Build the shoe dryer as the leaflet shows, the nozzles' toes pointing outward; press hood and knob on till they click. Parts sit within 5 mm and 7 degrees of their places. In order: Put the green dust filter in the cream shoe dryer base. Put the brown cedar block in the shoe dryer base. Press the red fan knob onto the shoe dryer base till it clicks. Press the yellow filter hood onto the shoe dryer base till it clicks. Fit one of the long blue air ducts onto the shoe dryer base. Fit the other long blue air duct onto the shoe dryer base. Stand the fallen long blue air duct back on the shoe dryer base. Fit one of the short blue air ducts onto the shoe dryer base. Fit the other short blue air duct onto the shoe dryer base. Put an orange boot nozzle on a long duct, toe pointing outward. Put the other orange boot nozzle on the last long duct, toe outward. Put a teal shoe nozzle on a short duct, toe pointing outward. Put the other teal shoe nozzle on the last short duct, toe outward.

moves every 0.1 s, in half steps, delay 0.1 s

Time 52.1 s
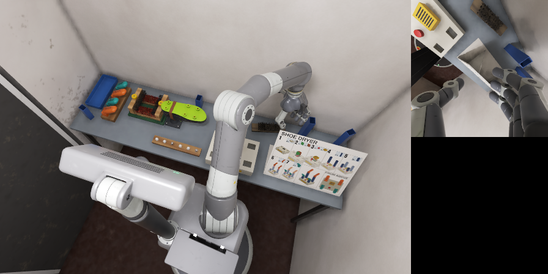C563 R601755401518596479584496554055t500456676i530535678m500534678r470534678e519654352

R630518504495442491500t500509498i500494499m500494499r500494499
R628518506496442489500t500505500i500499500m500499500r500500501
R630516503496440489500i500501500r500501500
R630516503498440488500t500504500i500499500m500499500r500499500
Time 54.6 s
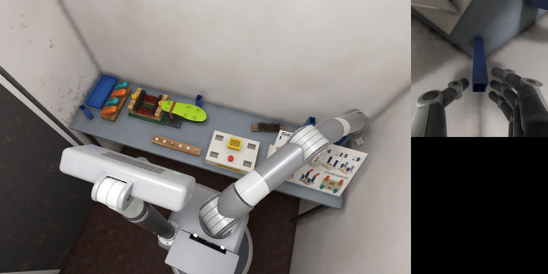C563 R686790403543587525459495591046t500464675i530533678m500534678r470533678e581685339

hold
hold
Rt500503500i500496500m500496500r500496500
Rt500511500i500488500m500489500r500488500
Rm500489500
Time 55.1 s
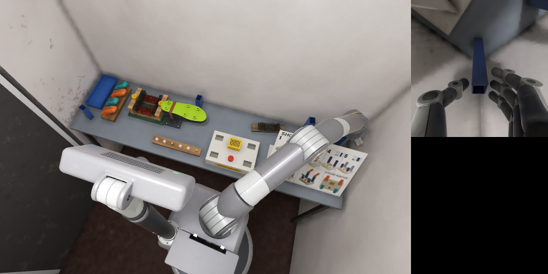C563 R686791403543587525459495591045t500465675i530533678m500533678r470532678e582685339

Rt500502500i500499500m500499500r500499500
Rt500511496i500495498m500495498r500495498
Rt500521492i500490497m500489497r500489496
R500496500t500528488i500485495m500484495r500484495
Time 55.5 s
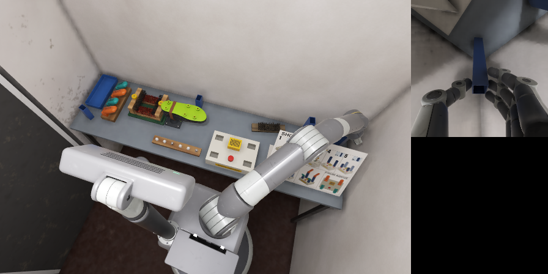C563 R686791403543587525459495591030t500473675i530524678m500526678r470525678e582685339

R500472500
R500440500t500526489i500486496m500483495r500485495
R500406500
R497382499i500487496e472450492
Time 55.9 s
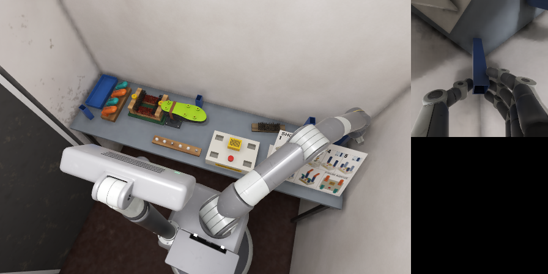C563 R686785403543587525459495591026t500476674i530522677m500525678r470523677e580682338

R494372500t500525489
R486372502499502498500t500524490i500488496m500484494
R471376501497504499500
R454380502497508499500
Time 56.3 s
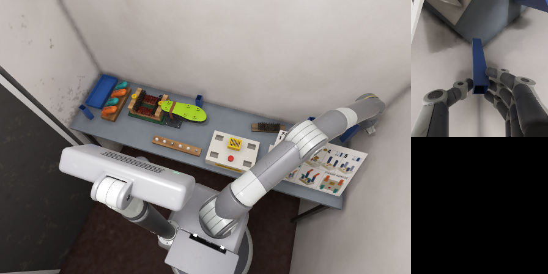C563 R685758403544586525459495591026t500476674i530521677m500525678r470523677e573671336

R435390502497510499500t500523491i500489496m500484495r500486496
R417402504497512499500
R403420505497516497500r500487496
R390436505495518497500t500522491
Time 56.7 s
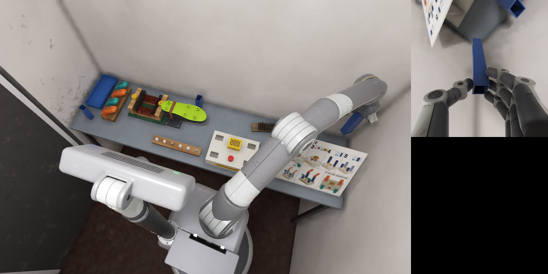C563 R671734404547586521465496594026t500476674i530521677m500525678r470523678e558656334

R380454506495518497500m500485495
R375468505495520497500t500522492
R373478504495520497500
R372480507493520498500
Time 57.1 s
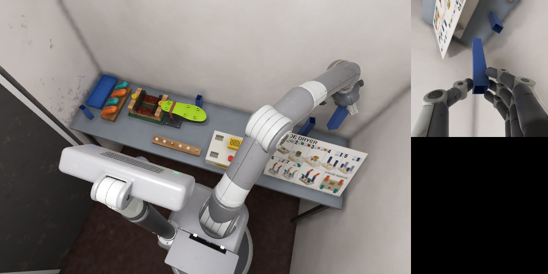C563 R646723404552585513478499598026t500476674i530521677m500525678r470523678e537644332

R371482505493520498500
R371484505493520498500t500521492i500491497m500486495r500488496
R372484507493522498500t500520492
R372482507493522498500
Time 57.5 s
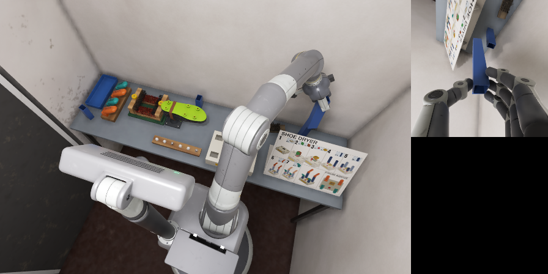C563 R618719405555584502492503600026t500476675i530521677m500525678r470523678e522639327

R372484507493520498500t500519492r500489496
R372488507493520498500
R372500507493522498500
R374516508493522498500
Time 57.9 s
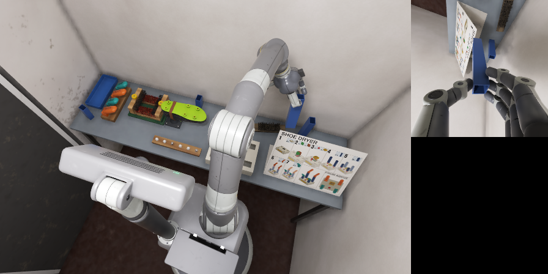C563 R590715406556582491507506600026t500475675i530521677m500525678r470523678e513637324

R382542507493520498500
R392564506495516497500
R413590504496514499500
R437608502496510499500
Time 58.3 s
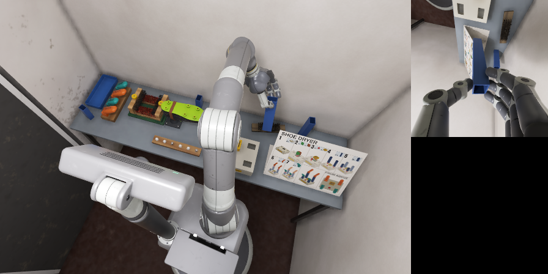C563 R564723408556581481521509597026t500475675i530521677m500525678r470523678e506638329

R463620502498506501500
R479624501
R491624499501502502500
R497620499
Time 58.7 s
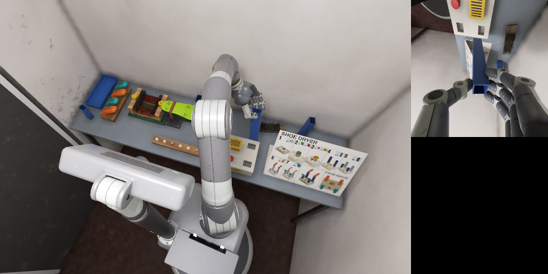C563 R555749408555580476526511596026t500475675i530521677m500525678r470523678e502644340

R500598500
R500568500
R499532498
hold
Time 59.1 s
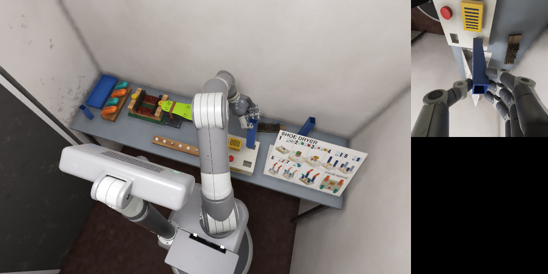C563 R554770408555580475527511596026t500475675i530521677m500525678r470523678e501652350

R500498500
hold
hold
hold
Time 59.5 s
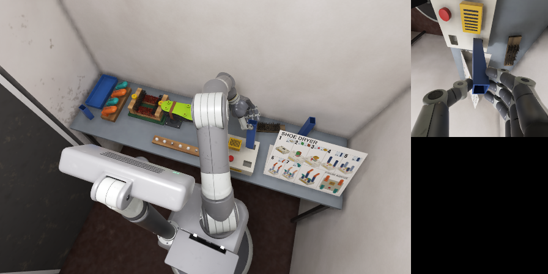C563 R554771408554580476527511596026t500475675i530521677m500525678r470523678e501652351

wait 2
R515502493504496499500
R528504489506494498500
R522504489504496499500e497494491
R508504497502498499500
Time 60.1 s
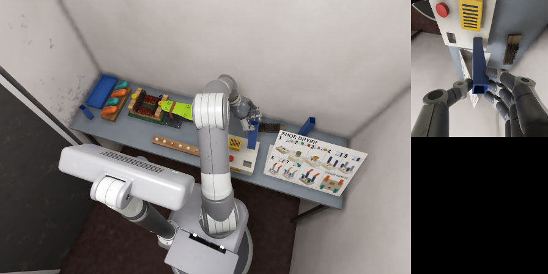C563 R557772407556580479525508597026t500475675i530521677m500525678r470523678e502651349

R499506503
R498508501
R500506500
R499502503
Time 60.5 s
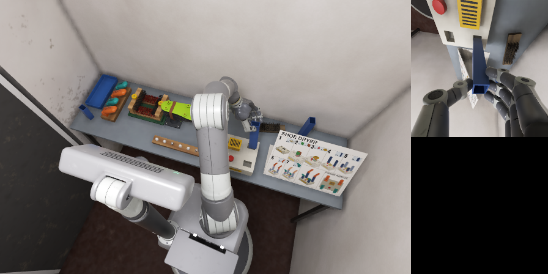C563 R558773406556580480524507597026t500475675i530521677m500525678r470523678e501651349

R497500505
hold
R501504496504500501500
R503506489507500502500
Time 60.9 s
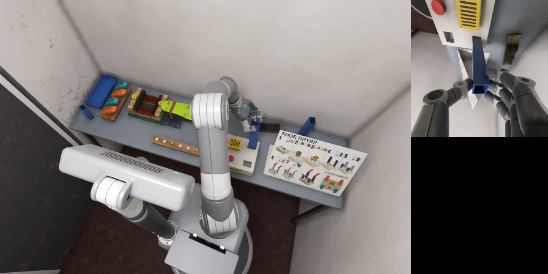C563 R558774407556580480524507597026t500476675i530521677m500525678r470523678e501652350

R508508474514500504500
R515514461521500508500m500484494r500488496
R517524456521500508500t500520493r500487496
R517536461517500507500t500523491i500489496m500486496r500486496
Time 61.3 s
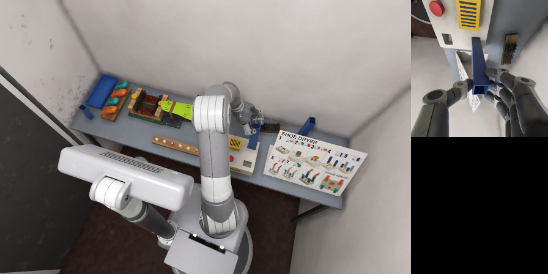C563 R559774403554584489523498597026t500476674i530521677m500525678r470523677e502647343

R511546477508500506500t500525490i500488496m500485495r500485495
R512542492
R508526497i500489496m500484495
hold
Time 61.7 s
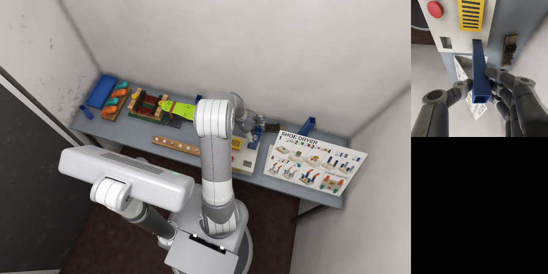C563 R560779398551586496523491597026t500477674i530520677m500525678r470524678e504645340

hold
hold
hold
hold
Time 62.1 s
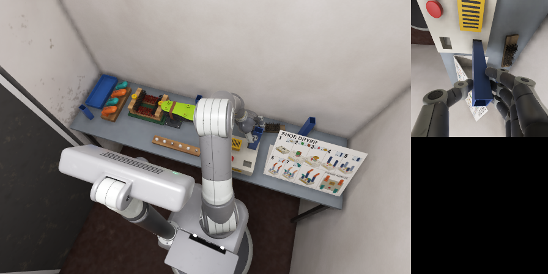C563 R561780398551586496524491597025t500477673i530520677m500525678r470524678e504645341

hold
R502494499
R502478499
R502464499t500522491
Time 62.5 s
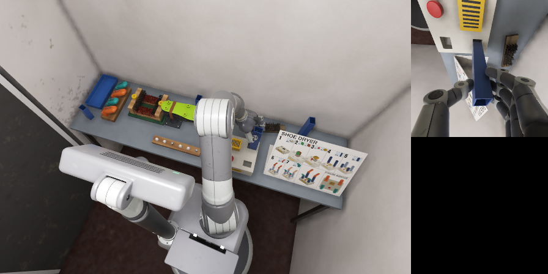C563 R561779398551586496524491597023t500478673i530521677m500525677r470523677e504645340

R500458500
R496458506497500499500t500521492m500486496r500486496
R489462516493502498500
R472474537481506494500
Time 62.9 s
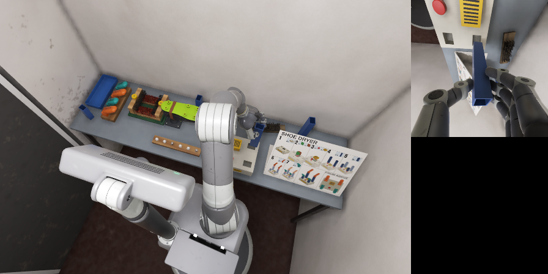C563 R560770399551586495524492597025t500477674i530521677m500525678r470524678e505642335

R458490552473506490500t500520491i500489496r500486495
R463512546479504492500t500520492i500490497m500486496
R480524523488504496500t500519493r500487496
R497516503
